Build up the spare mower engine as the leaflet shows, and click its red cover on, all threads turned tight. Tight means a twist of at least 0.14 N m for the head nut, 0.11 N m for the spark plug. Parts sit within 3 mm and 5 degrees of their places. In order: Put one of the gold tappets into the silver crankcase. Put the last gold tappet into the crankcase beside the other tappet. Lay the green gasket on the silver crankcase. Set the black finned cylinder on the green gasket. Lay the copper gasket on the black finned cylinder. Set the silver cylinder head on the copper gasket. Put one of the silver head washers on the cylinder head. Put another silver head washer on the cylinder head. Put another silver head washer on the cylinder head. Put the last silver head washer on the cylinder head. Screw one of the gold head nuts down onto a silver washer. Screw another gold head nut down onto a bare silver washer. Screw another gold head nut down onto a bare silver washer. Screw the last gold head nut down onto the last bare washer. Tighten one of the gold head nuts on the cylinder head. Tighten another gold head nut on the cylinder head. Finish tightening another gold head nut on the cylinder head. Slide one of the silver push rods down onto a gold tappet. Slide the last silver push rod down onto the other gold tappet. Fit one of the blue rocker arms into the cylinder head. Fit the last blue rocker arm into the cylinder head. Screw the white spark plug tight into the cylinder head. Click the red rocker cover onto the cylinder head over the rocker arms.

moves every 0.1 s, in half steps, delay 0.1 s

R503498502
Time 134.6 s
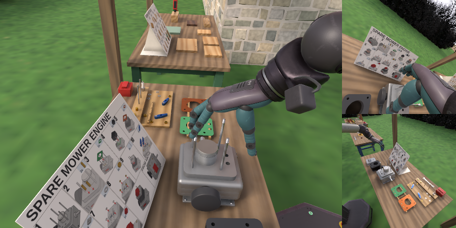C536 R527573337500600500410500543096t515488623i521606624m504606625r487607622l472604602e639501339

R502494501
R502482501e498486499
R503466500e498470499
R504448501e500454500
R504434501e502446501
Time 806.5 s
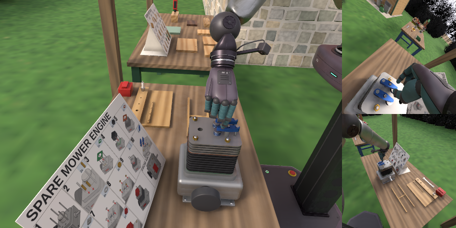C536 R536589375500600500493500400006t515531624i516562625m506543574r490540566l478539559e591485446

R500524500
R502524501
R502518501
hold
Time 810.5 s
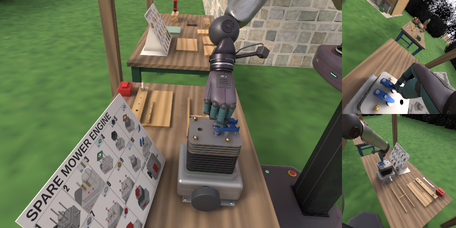C536 R536591374500600500493500400000t510542624i517548624m507545565r490542557l478541553e590487446

R502444504
R503438502l500501499
R502440501
R502458501i501496499
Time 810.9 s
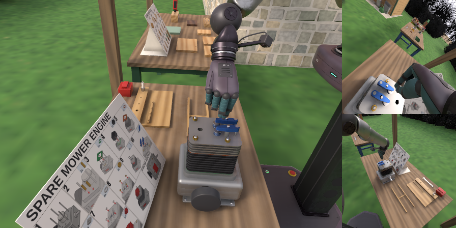C536 R536583374500600500493500400000t510542624i517547624m506544565r489542557l478541552e593483446

Rt506506498l501500500
hold
Rt506503500i499501500m500500501r500500501l501499501
Rt505501500i499503501m500499504r501499504l501499503
R503498502m500499506r501499505l501498505
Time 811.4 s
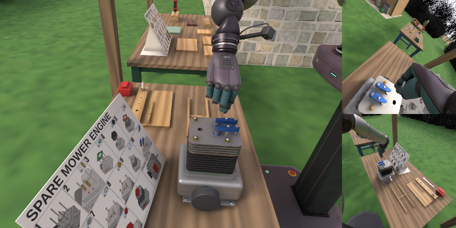C536 R536579374500600500493500400000t509541624i518547624m506544565r489542557l478541552e595480446

Rt505501500i500504501m500499506r500499506l500499505
Rt505503499i501501500m500500504
Rt505503500l500500501
Rt505502500i500503501
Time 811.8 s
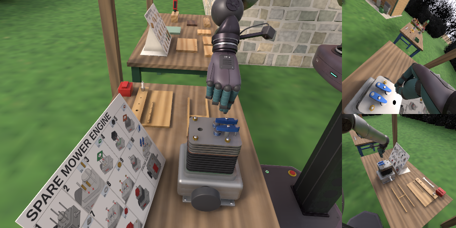C536 R536579374500600500493500400000t510540624i518548625m506543571r490541563l479539557e595480446

Rm500500501l501500500
Rt504501500i500504501r500500501l500500501
Rm500500501
Ri500503501m500500501
hold
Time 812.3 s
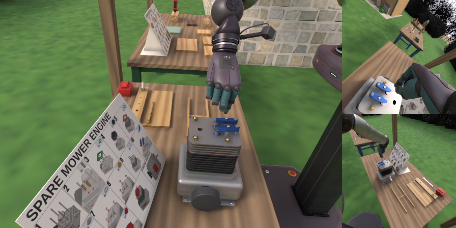C536 R536579374500600500493500400000t510540624i519548625m506543573r490541565l478539559e595480446

hold
Rt503505498i500499499
Rt503508497i501494497m500500497r500500498l501500498 B501500500
Rt502507498i501494498r500500497 B509500500
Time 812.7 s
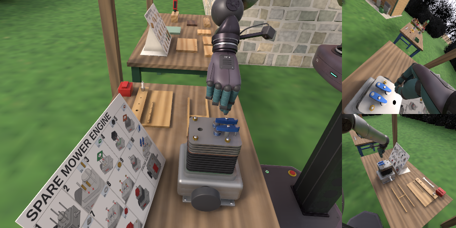C536 R536579374500600500493500400000t512540624i518551626m506543574r490541565l478539559e595480446

Rt502504499i500497499m500500497l501500497 B521500500
Rm500500497r500500497 B534500501
Rt502503499r500501498l500501498 B545500501
Ri500497499 B553500501
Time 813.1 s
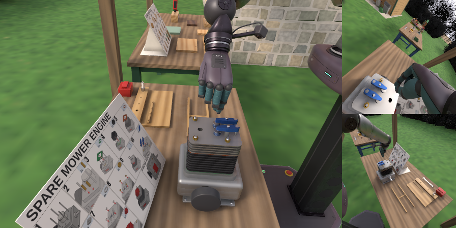C536 R529579374500600500493500400000t512542623i519551625m506543570r490541562l479539556e587480446

B558500501
B559500502
B557500502
B552500502
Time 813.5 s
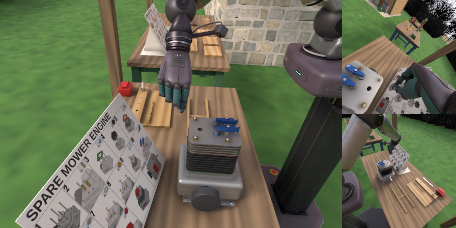C536 R505579375500600500493500400000t512542623i519551626m506543568r490541561l479540555e564480447

B545500501
Rt501503499i500497499 B534500501
B522500500
hold
